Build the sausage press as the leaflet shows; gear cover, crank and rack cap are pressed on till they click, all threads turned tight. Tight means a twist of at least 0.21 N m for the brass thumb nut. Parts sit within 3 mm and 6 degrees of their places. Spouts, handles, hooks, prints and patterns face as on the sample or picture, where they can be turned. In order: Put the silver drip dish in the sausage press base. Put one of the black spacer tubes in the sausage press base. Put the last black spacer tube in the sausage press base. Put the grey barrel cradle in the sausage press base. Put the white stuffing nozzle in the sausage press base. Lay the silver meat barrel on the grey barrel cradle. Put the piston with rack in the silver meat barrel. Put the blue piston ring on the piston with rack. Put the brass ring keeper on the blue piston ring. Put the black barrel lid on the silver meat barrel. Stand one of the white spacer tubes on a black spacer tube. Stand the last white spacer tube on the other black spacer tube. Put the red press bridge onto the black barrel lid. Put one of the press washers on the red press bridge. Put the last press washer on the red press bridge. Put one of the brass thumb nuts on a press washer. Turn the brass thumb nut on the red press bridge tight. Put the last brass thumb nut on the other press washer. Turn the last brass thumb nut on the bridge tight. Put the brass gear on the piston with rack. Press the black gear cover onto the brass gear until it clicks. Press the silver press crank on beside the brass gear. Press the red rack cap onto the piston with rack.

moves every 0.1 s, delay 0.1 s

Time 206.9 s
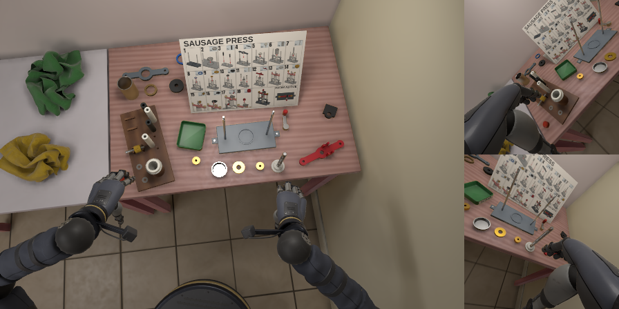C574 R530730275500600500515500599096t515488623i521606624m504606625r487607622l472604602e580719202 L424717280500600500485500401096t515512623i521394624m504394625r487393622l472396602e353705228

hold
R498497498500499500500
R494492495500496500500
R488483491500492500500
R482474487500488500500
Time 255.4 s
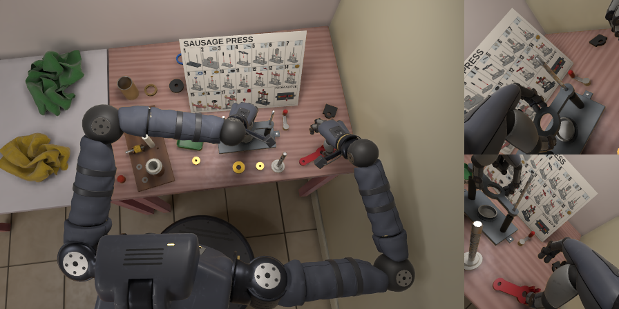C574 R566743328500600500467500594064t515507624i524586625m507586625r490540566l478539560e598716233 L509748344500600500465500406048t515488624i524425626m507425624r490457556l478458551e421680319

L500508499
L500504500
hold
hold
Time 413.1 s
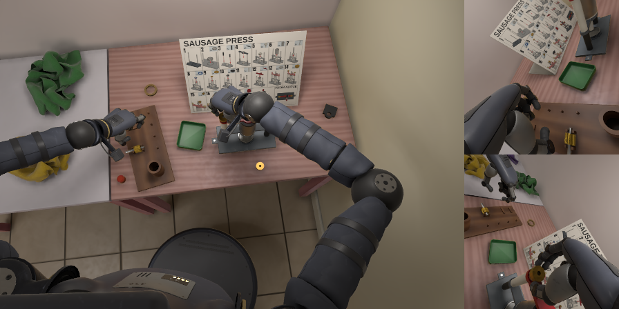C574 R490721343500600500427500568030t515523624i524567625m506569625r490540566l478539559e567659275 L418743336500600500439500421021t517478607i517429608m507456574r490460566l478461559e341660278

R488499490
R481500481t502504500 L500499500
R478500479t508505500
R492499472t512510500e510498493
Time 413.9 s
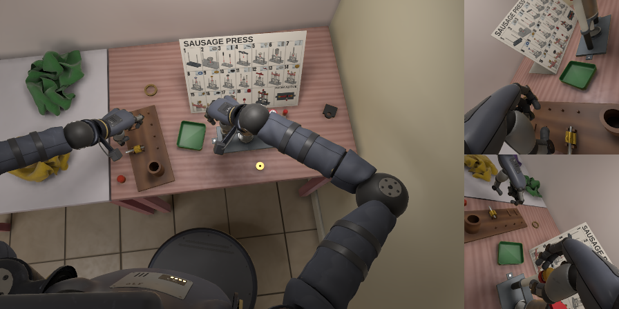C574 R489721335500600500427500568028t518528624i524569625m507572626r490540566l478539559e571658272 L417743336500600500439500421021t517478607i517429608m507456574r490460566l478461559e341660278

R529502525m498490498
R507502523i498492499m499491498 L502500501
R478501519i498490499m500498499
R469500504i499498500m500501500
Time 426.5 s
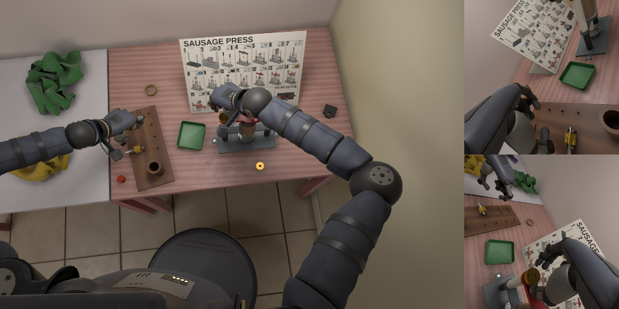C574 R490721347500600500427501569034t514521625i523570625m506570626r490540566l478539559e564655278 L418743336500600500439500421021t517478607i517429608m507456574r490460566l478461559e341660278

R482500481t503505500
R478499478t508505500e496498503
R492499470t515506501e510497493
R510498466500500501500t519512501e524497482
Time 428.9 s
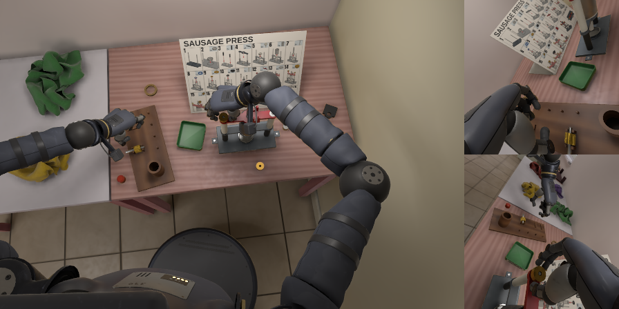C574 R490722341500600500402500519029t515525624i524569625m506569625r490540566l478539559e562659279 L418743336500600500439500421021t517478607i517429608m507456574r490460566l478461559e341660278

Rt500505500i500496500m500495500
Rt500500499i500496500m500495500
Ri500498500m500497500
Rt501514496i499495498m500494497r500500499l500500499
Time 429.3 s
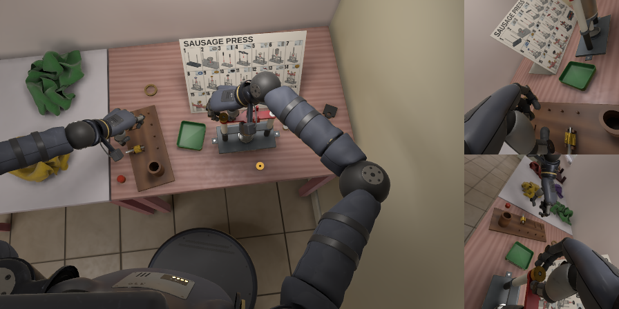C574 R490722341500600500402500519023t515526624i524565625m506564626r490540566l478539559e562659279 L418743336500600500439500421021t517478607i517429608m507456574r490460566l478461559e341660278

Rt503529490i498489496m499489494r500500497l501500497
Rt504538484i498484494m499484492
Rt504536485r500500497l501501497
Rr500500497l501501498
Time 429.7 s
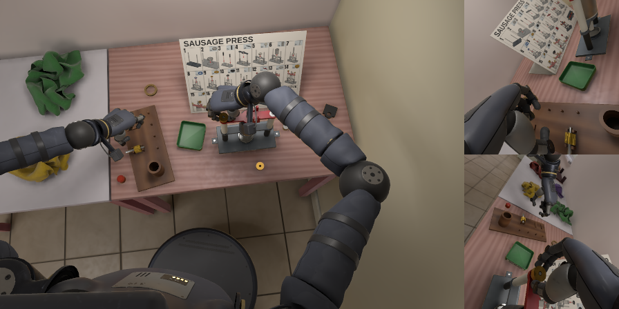C574 R490722341500600500402500519019t515530624i524564625m506563625r490540563l479539557e562659279 L418743336500600500439500421021t517478607i517429608m507456574r490460566l478461559e341660278

R499499500500501500500l500500498
R499499500500507500500m499484492r500500497l500500498
R499499499500513500500
R499499500500516500500r499500497l500501498e508490497
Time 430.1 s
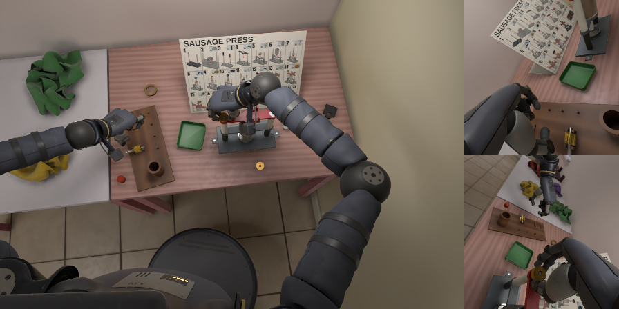C574 R490722341500600500403500526018t514530624i525563625m506563625r491540560l479540554e564658278 L418743336500600500439500421021t517478607i517429608m507456574r490460566l478461559e341660278

R500500500500516500500
R500499500500516500500t509535485m499483492r500501498l500501498
R500499501500516500500
R499500501500512500500
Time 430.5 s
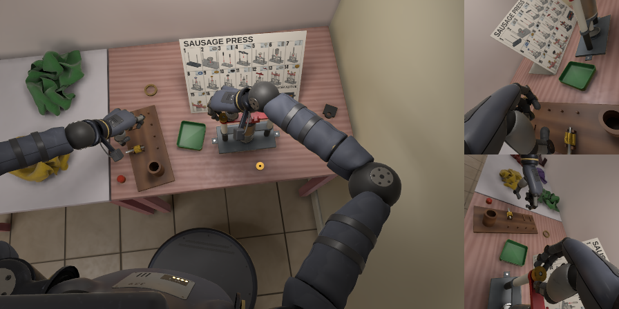C574 R490722341500600500411500545018t510530624i525563625m506563625r490540558l478541552e566655277 L418743336500600500439500421021t517478607i517429608m507456574r490460566l478461559e341660278

R499499499501508500500t511534485i496484494m500485493r499501499l500501499
R499499499501506500500
R499500500500506500500t513534485r499501499
R499499499500506500500
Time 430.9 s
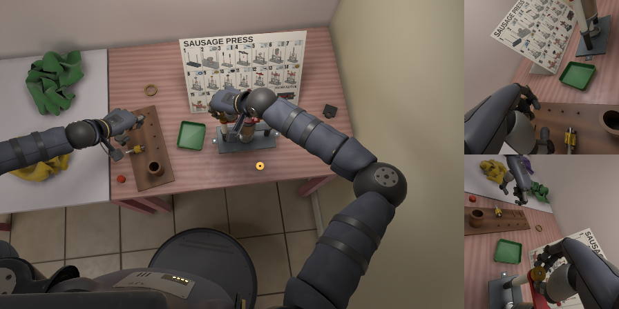C574 R490722341500600500418500557017t510530624i525563625m505561624r490542556l478542551e567653276 L418743336500600500439500421021t517478607i517429608m507456574r490460566l478461559e341660278

R499499499500506500500e500494501
R499500500500505500500
R499500499500505500500t515534484r500501500
R500499499500500500500
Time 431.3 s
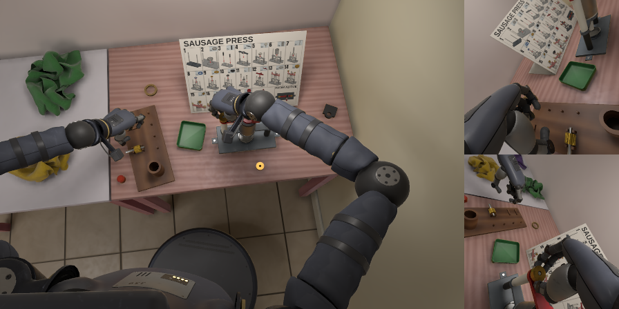C574 R490722341500600500422500563017t510530624i524563625m505561624r490542556l478542551e567652276 L418743336500600500439500421021t517478607i517429608m507456574r490460566l478461559e341660278

hold
Rt516534484i496482493
hold
hold
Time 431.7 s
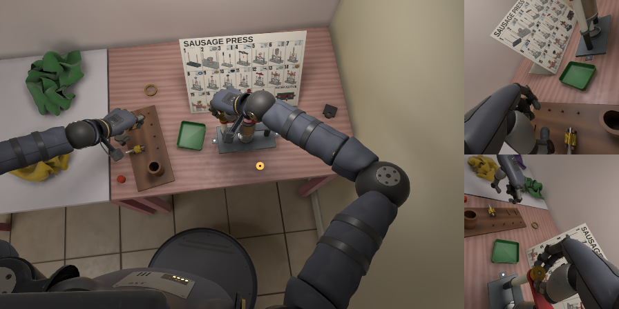C574 R490722341500600500422500563017t511531623i524564625m505561624r490543556l478542551e568652276 L418743336500600500439500421021t517478607i517429608m507456574r490460566l478461559e341660278

hold
R498500499t510523492i498488496m500491496
R497500499t503506499i499497499m500498499
Rt500499500i500501500m500501500
Rt501498500i500503500m500502500
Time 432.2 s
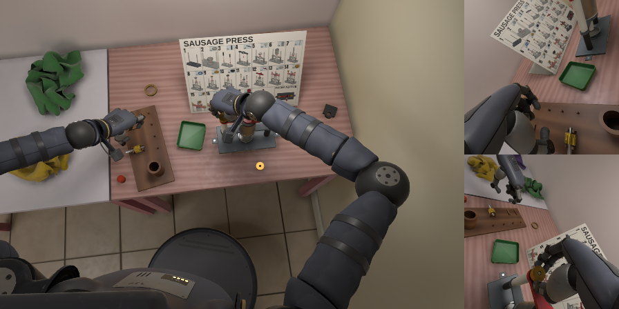C574 R490721341500600500422499563020t510528624i524564625m505562625r490543556l478542551e567652276 L418743336500600500439500421021t517478607i517429608m507456574r490460566l478461559e341660278

Rt501498499i500504500m500503500
R499499498t502495500i500506500m500506500r500500501l500500501
R500498499t504490500i500510501m500511501r500499502l500498504
R501497500t505490500i500506500r500498506l500499503
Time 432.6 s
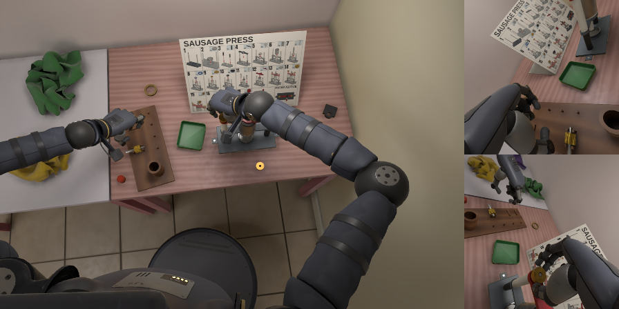C574 R490721341500600500422500563029t511524624i524570625m505567625r490543557l478542551e567652276 L418743336500600500439500421021t517478607i517429608m507456574r490460566l478461559e341660278

R501495500t503495500m501506500r500499504l501498505
R500492500t501500500i500501500l500500503
R500491500m501501500r500500502l500500503
R500492500r500500502l500500502
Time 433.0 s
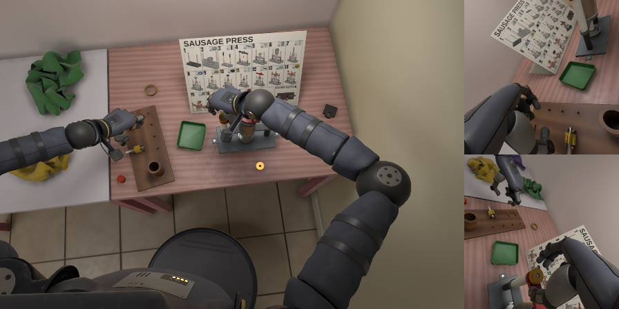C574 R490718341500600500422500563042t515518624i524575625m506575625r490541562l478540557e568650276 L418743336500600500439500421021t517478607i517429608m507456574r490460566l478461559e341660278

R500495500r500500502
Rr500500502l501500501
Rr500500502l501500501
hold
R500500500500499500500t500503500i500496500m500496500r500499502l501499501
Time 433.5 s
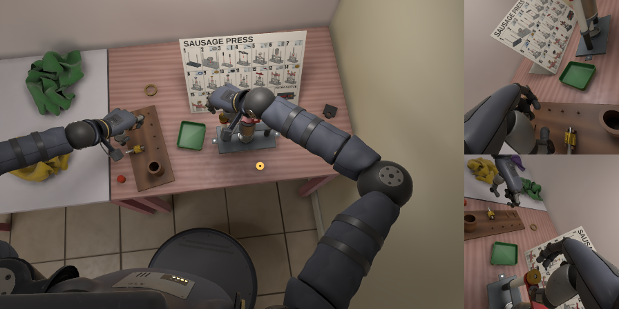C574 R490717341500600500422500563042t515518624i524576625m506575625r490541565l479540559e568650276 L418743336500600500439500421021t517478607i517429608m507456574r490460566l478461559e341660278

R500501500500495500500t500504500i500495500m500495500
R500503499500490500500i500495500m500495500
R500506500500486500500t500504500i500496500m500497500
R500507500499483500500i500498500
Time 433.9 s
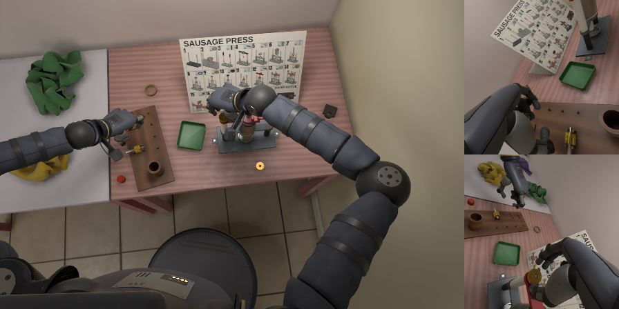C574 R490718341500600500416500555034t515522624i524571625m506570625r490540566l479539559e567651276 L418743336500600500439500421021t517478607i517429608m507456574r490460566l478461559e341660278

R500507500499482500500i500498500m500498500
R500506500500482500500t501512498i499493499m500493498r500500498l500500498
R500505500500486500500t500502500i500498500m500498500r500500499l500501500
R500503499500490500500t500499500i500502500m500502500r500500501l500500501
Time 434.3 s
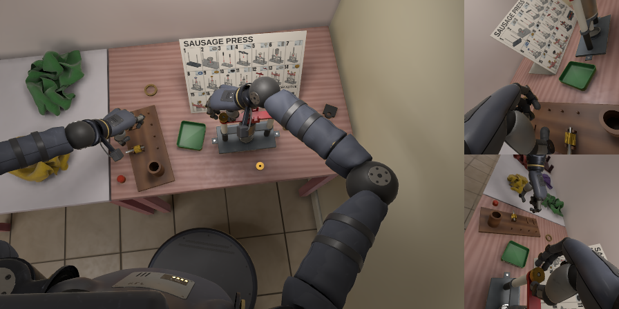C574 R490721341500600499405500530023t516527624i523565625m506565624r490540565l479539558e564657278 L418743336500600500439500421021t517478607i517429608m507456574r490460566l478461559e341660278

R499502499t499497501m500504501r500500501l500500501e497500502
R499501500500498500500e499498501
hold
Rt500501500
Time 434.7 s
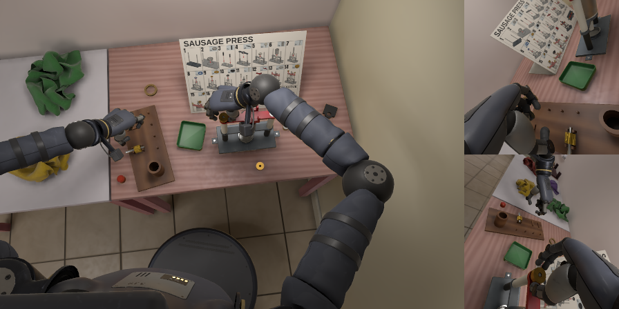C574 R489721341500600499403500525030t515524625i524569625m506569625r490540566l479539560e563657279 L418743336500600500439500421021t517478607i517429608m507456574r490460566l478461559e341660278

Rt500501500
hold
Rt500506500i500495500m500495500
hold
Rt500501500i500495500m500495500
R500500500i500495500m500495500
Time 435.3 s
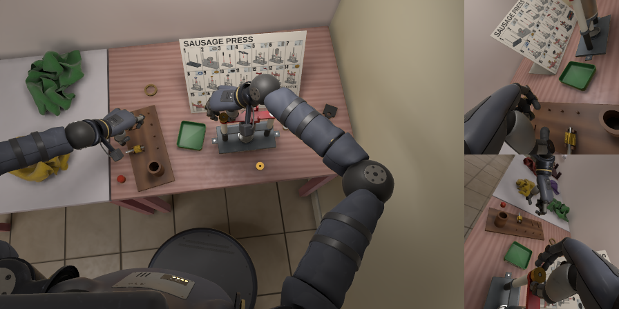C574 R490721341500600499403500525024t515526625i524566625m506565625r490540566l479539560e563657279 L418743336500600500439500421021t517478607i517429608m507456574r490460566l478461559e341660278

Ri500495500m500499500
Rt500503500i500499500
Rt501518495i499495498m499494497r500500499l500500499
Rt503530489i498489495m499488494r500500497l501500497
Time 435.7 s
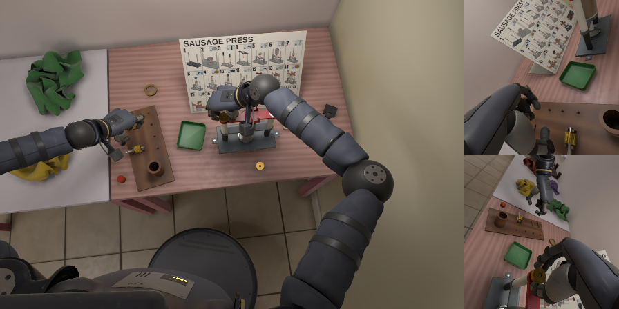C574 R489721341500600499403500525023t515525625i524562626m506563626r490540566l479539560e563657279 L418743336500600500439500421021t517478607i517429608m507456574r490460566l478461559e341660278

Rt503528490m499488495
Ri498487496m500487495r500500497
Rt503526491r500500497l501500497
Rt503527490
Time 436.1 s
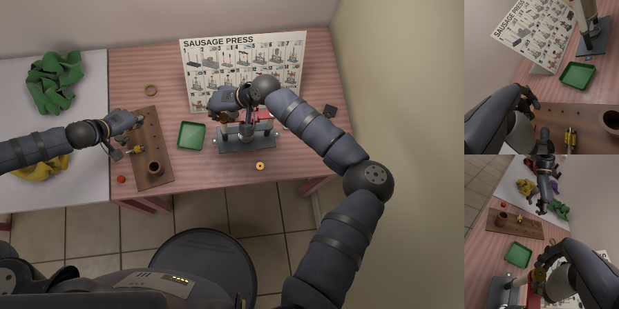C574 R490722341500600499403500525019t515528624i524562625m506563625r490540563l479539557e563657278 L418743336500600500439500421021t517478607i517429608m507456574r490460566l478461559e341660278

R499500500500504500500t503528489i497487495m499486494r500500497
R500500500500510500500t503529489r500501497l500500498
R500500500500515500500t504533487i497485494m499485493l500500498
R500500500500516500500t506536485i497483494m500483492r500501498l500501498
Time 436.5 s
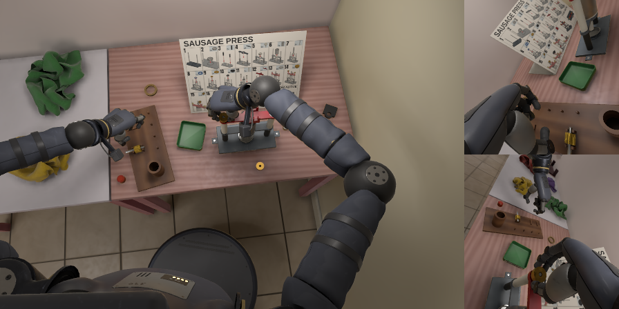C574 R490722341500600499406500534019t513528624i524562625m506563625r490540559l479539554e565656278 L418743336500600500439500421021t517478607i517429608m507456574r490460566l478461559e341660278

R500500501501516500500t508536484r500501498
R500500501500517500500m499482491l500501499e504488499
R501500501500515500500t511537484r499501499l500501499
R501500501500510500500
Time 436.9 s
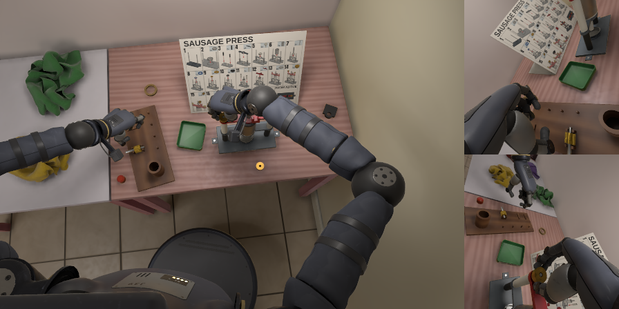C574 R490721341500600500415500553018t509529624i524560625m508563625r490541557l479540552e567653277 L418743336500600500439500421021t517478607i517429608m507456574r490460566l478461559e341660278

R501500502500507500500t515536484m498480490r500501499l500501499
R501500502500506499500
R501500502500506499500
R501500501500506500500t516537483i497485493r500501499
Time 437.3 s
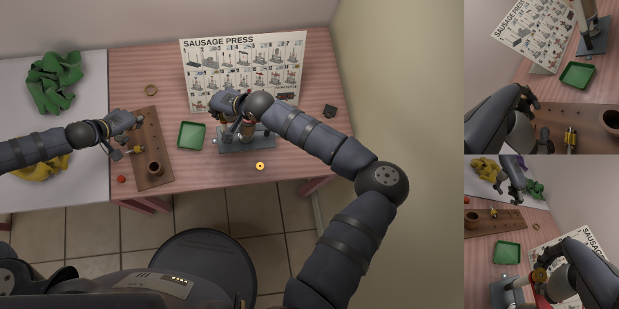C574 R489721341500600500422500562018t508529624i524560625m508564625r490542556l478541551e567651277 L418743336500600500439500421021t517478607i517429608m507456574r490460566l478461559e341660278

R501500501500509500500
R501500501500513499500t518537483e499493502
R501500501500516499500
R500500501500517500500
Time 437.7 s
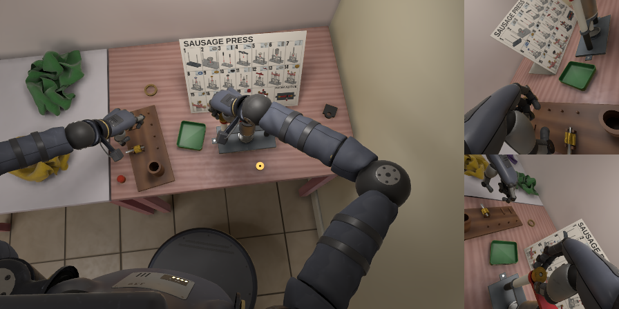C574 R490722341500600500430500571018t509529624i525560625m509564625r490543556l478542551e567650277 L418743336500600500439500421021t517478607i517429608m507456574r490460566l478461559e341660278

R500500500500518500500
R498500498499517500500t516536483i495481492
R497500498499514500500
R497500498500510500500t517536483m497483492
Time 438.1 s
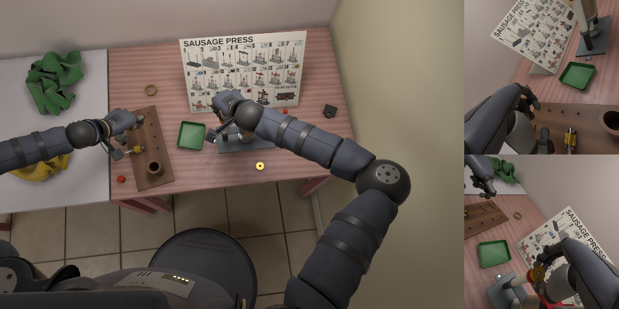C574 R490722341500600500451500587018t512529624i526562625m508562624r490543556l478542551e567651277 L418743336500600500439500421021t517478607i517429608m507456574r490460566l478461559e341660278

R498500499500508500500
R499500499500507500500
R499500499500506500500
R498499500500506500500t515537483m501485493
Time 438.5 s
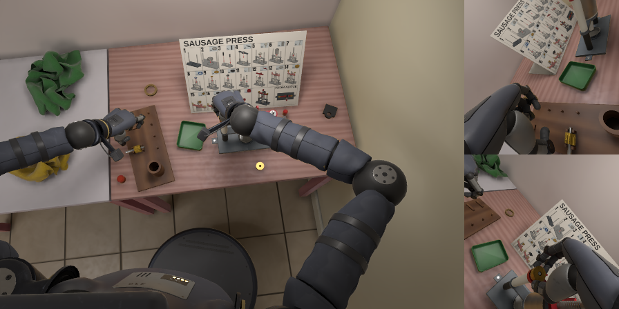C574 R490722341500600500461500592017t514529624i526562625m505560624r490543556l478542551e566652277 L418743336500600500439500421021t517478607i517429608m507456574r490460566l478461559e341660278

R498499500500505500500
hold
Ri494479492
hold
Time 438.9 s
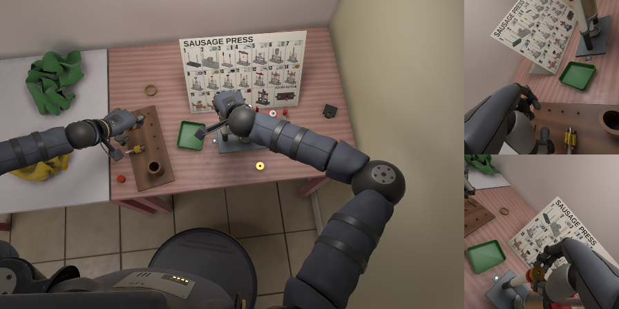C574 R491722341500600500465500594017t516529624i525563625m507559624r490543556l478542551e566653277 L418743336500600500439500421021t517478607i517429608m507456574r490460566l478461559e341660278

hold
R499499499500500500500
hold
R498500499
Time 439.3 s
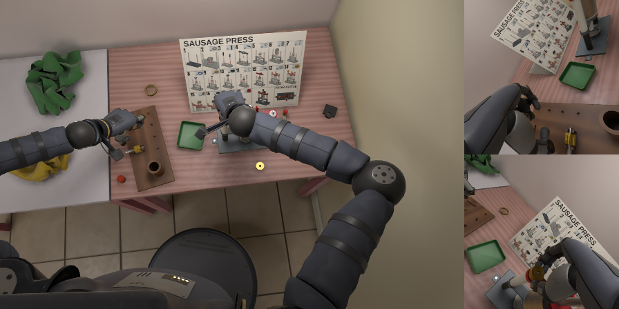C574 R491721342500600501465500594017t517529624i522564626m507559624r490543556l478542551e566653277 L418743336500600500439500421021t517478607i517429608m507456574r490460566l478461559e341660278

Rt511537483m498488494
R499499499500500500500
hold
R499500500t510536483i498477490m500490495
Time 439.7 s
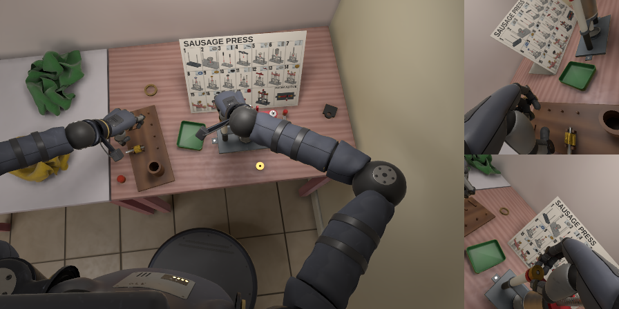C574 R491721342500600501464499593016t517529624i523564626m505557623r490543556l478542551e567653277 L418743336500600500439500421021t517478607i517429608m507456574r490460566l478461559e341660278

hold
Rt507526490i499483494m500494497
Rt502508498i499495499m500498499
Rt500499500i499501500m500501500
Rt500498500i499502500m500503500
Rt501497500i499504500m500503500
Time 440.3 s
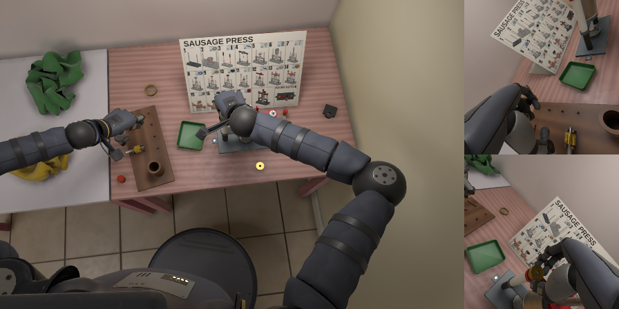C574 R491721342500600501465499594019t516528624i523565626m505558624r490543556l478542551e566653277 L418743336500600500439500421021t517478607i517429608m507456574r490460566l478461559e341660278

Rt501496500i499504500m500505500r500500501
Rt500489500i500511500m500516501r500499502l500499501
Rt499492500i501507500m501514502r500498506l500498505
Rt499495500r500499504l500499504
